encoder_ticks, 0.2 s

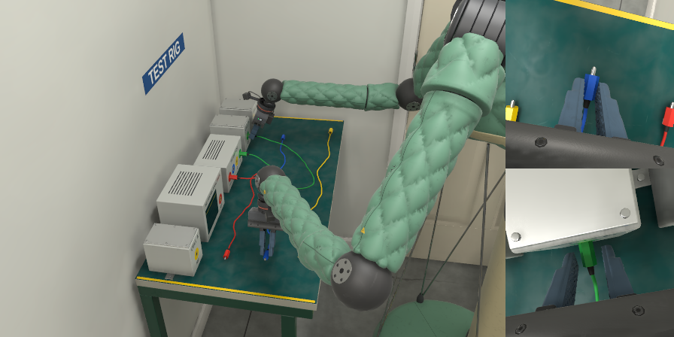R joints 22 17 -25 82 22 -71 6, 856 -193 841, 39 11 -91, 27 -96 -1, 28. L joints 12 48 -46 110 28 -103 149, 522 371 838, -9 39 -91, 97 24 0, 14. Torso joints 945. Base. Camera 23 1317 1878, 40 -72 -57, -89 -46 -5
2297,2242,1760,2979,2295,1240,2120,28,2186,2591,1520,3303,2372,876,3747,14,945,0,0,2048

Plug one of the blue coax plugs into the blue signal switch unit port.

2298,2243,1760,2980,2295,1239,2120,28,2222,2584,1488,3327,2355,863,3675,0,945,0,0,2048
